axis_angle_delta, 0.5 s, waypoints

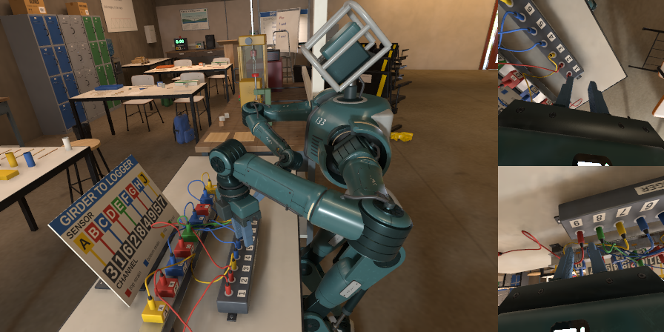R 344 56 102, 64 0 -77, 0 100 0, 29. L 323 406 225, -7 -6 -100, -64 77 0, 29. Base. Camera 216 967 672, 13 -90 -42, -99 -12 -6

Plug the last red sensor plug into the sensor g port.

right position: 0.9 -5.8 6.3; rotation: -0.14 0.63 0.76 24.6
left position: 0.0 0.0 0.0
base: 0.0 0.0 0.0
